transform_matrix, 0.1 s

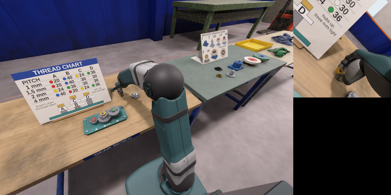R 628 94 911, 0 0 -100, 99 14 0, 19, tips 15 31 123, 21 66 125, 4 65 124. Base. Camera 16 142 1446, 66 -27 -70, -38 -93 0
matrix: -0.140 0.990 0.004 0.628 0.990 0.140 -0.002 0.094 -0.002 0.004 -1.000 0.911; gripper: 0.019; thumb: 0.015 0.031 0.123; index: 0.021 0.066 0.125; middle: 0.004 0.065 0.124
base: 0.000 0.000 0.000

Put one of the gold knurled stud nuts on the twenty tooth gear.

matrix: -0.142 0.990 0.002 0.623 0.990 0.142 0.001 0.099 0.001 0.002 -1.000 0.954; gripper: 0.004; thumb: 0.017 0.047 0.118; index: 0.021 0.053 0.121; middle: 0.004 0.061 0.123
